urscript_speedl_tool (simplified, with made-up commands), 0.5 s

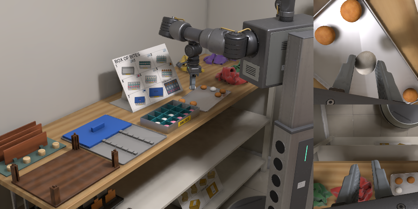R 678 674 2373, -1 100 0, -42 0 -91, 20. L 194 902 2296, 0 100 1, -13 -1 99, 32. Camera 991, 0 41 91, 100 1 0

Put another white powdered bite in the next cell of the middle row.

right: speedl(in_tool([0.000, 0.000, 0.000, 0.00, 0.00, 0.00]), a=5)
right: rq_move(209)
left: speedl(in_tool([0.128, -0.207, 0.000, 0.00, 0.00, 0.00]), a=5)
left: rq_move(183)
